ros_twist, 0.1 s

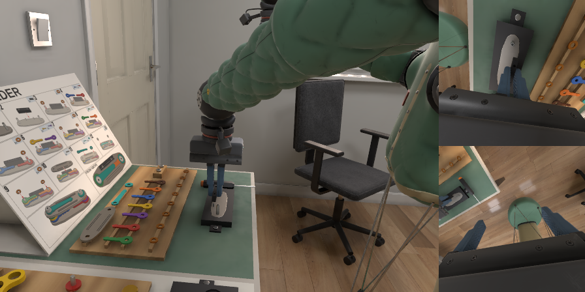R 538 83 1114, 0 0 -100, 0 -100 0, 110. L 575 386 866, 0 0 -100, 96 27 0, 8. Base. Camera 359 993 1190, 31 -89 -32, -94 -34 4

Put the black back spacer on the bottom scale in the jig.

right_twist: {linear: {x: -0.006, y: 0.004, z: 0.002}, angular: {x: 0.00, y: 0.00, z: 0.00}}
right_gripper: {position: 0.110}
left_twist: {linear: {x: 0.000, y: 0.000, z: 0.000}, angular: {x: -0.01, y: 0.02, z: -0.05}}
left_gripper: {position: 0.000}
cmd_vel: {linear: {x: 0.000, y: 0.000}, angular: {z: 0.00}}
